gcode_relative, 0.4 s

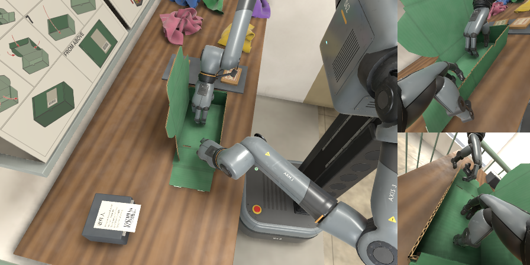R 459 -42 18, 1 0 -100, 23 97 0, 52, tips 17 10 123, 27 80 124, 6 77 124, -13 40 61. L 404 145 29, -15 -21 -97, -84 55 1, 33, tips 17 -12 111, 27 -80 112, 6 -44 75, -13 -40 67. Base. Camera 424 581 808, 5 -56 -83, -99 -11 2

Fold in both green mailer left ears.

T1 G91 G1 X0.0 Y0.0 Z0.0 A0.0 B0.0 C0.0 S49.2
T1 M100 (thumb) 0.0 -2.0 1.0
T1 M100 (index) 0.0 1.3 0.4
T1 M100 (middle) 0.0 1.5 0.8
T1 M100 (ring) -0.1 0.7 1.7
T2 G91 G1 X45.1 Y-17.1 Z-7.7 A0.0 B0.0 C0.0 S32.7
